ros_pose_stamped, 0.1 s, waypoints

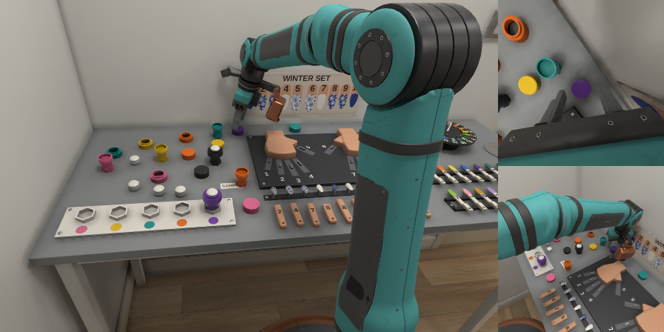R 685 316 45, 5 22 -97, 98 -19 0, 57. Camera -226 234 527, 81 3 -59, 8 -100 5
pose: {position: {x: 0.6848, y: 0.3159, z: 0.0449}, orientation: {x: -0.767, y: -0.631, z: -0.087, w: 0.070}}
gripper: {position: 0.0570}

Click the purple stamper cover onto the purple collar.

pose: {position: {x: 0.6846, y: 0.3163, z: 0.0416}, orientation: {x: -0.768, y: -0.631, z: -0.087, w: 0.070}}
